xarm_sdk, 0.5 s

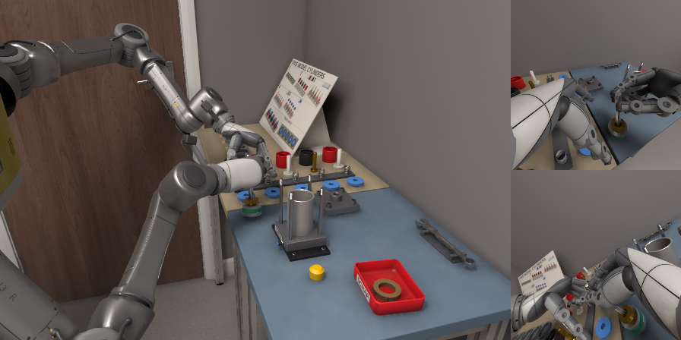R 622 82 135, 29 91 -30, 96 -28 6, 7, tips 16 37 134, 25 60 135, 7 60 135, -11 44 66. L 632 122 86, -11 -60 -79, -98 18 0, 73, tips 9 10 133, 16 -111 135, 6 -47 80, -11 -44 71. Base. Camera 444 -740 500, 21 89 -42, 97 -24 -2
right.set_servo_cartesian([622.5, 82.0, 135.2, 168.4, -72.1, 84.6])
right.set_gripper_position(57)
right.move_thumb(16.3, 36.9, 133.8)
right.move_index(24.7, 60.0, 135.1)
right.move_middle(6.6, 60.0, 134.8)
right.move_ring(-10.5, 43.8, 65.7)
left.set_servo_cartesian([632.2, 121.7, 86.2, 180.0, -37.7, -100.1])
left.set_gripper_position(596)
left.move_thumb(8.7, 10.1, 132.9)
left.move_index(15.9, -110.8, 134.7)
left.move_middle(6.5, -46.7, 79.8)
left.move_ring(-10.5, -43.6, 70.8)
base.move(0.0, 0.0, 0.0)

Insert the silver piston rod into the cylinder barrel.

right.set_servo_cartesian([621.5, 67.9, 138.5, 169.2, -78.3, 83.8])
right.set_gripper_position(0)
right.move_thumb(17.7, 52.7, 128.5)
right.move_index(23.4, 52.4, 132.1)
right.move_middle(5.9, 52.3, 131.0)
right.move_ring(-10.6, 45.4, 60.9)
left.set_servo_cartesian([632.2, 121.5, 86.2, 180.0, -37.6, -100.1])
left.set_gripper_position(595)
left.move_thumb(8.6, 9.4, 132.9)
left.move_index(15.9, -111.6, 134.5)
left.move_middle(6.7, -46.9, 79.2)
left.move_ring(-10.5, -44.0, 70.6)
base.move(0.2, 0.0, 0.0)
